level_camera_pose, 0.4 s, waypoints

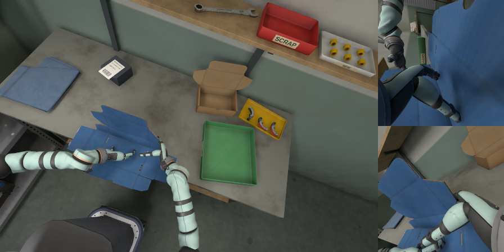R -71 787 254, -94 21 26, 30 20 93, 81, tips 13 -11 103, 18 90 104, 4 91 105. L -185 896 260, 13 76 64, -98 2 19, 81, tips 12 11 103, 15 -90 103, 4 -89 105. Base. Camera 1757, 13 90 41, 99 -15 0
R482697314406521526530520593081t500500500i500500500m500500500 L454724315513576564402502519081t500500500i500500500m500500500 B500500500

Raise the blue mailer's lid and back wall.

R477698297405520524528527592081i499495502m500499500 L454726315512576564402500518074t504498501i508507503
